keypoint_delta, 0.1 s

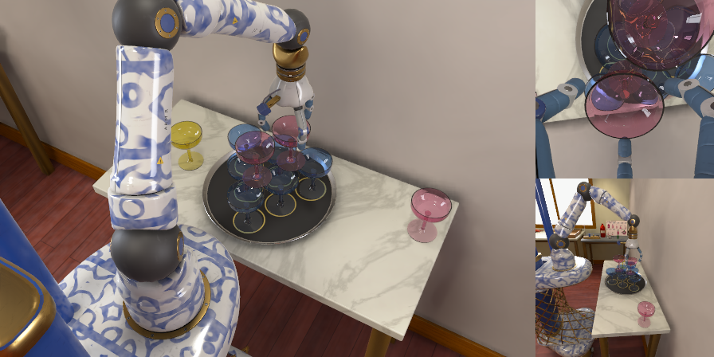R 28 790 844, 1 100 -1, -35 1 94, 98, tips 0 -57 146, 49 28 146, -49 28 147. Base. Camera 1011, -2 75 66, 100 3 0

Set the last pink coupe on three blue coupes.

R500489500502500496498501505t500500500i500500500m500500500 B500500500
